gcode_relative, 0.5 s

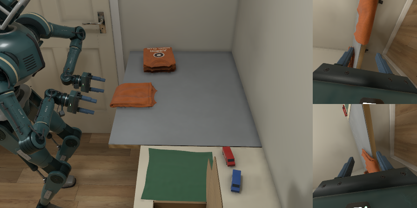R 379 -54 859, 95 2 -31, -31 1 -95, 66. L 373 209 809, 98 -1 -21, -21 -1 -98, 66. Base. Camera 761 -1245 1799, -4 79 -61, 100 4 -2

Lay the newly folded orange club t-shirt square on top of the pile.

T1 G91 G1 X-0.3 Y12.5 Z-8.3 A-0.1 B-2.4 C0.1 S66.2
T2 G91 G1 X0.1 Y-2.9 Z-1.1 A0.0 B-1.3 C0.0 S66.1
